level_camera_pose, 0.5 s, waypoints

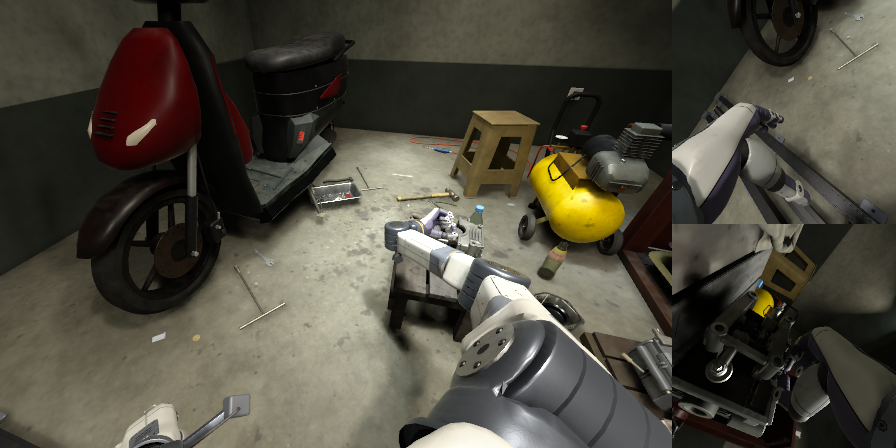R 382 533 691, 98 10 -19, 19 -1 98, 0, tips 17 36 105, 19 56 108, 7 44 64, -10 41 58, -22 41 53. L -238 540 144, 0 100 0, 69 0 -72, 96, tips 15 12 123, 21 -106 124, 4 -106 125, -13 -107 122, -28 -104 102. Base. Camera 887, 0 59 81, 100 0 0
R595633423598510481519499598000t500500500i500500500m500500500r500500500l500500500 L440635286500600500569500428096t500500500i500500500m500500500r500500500l500500500 B500500500

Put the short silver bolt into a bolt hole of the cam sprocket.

R595634423t501502499i501497498l501499501
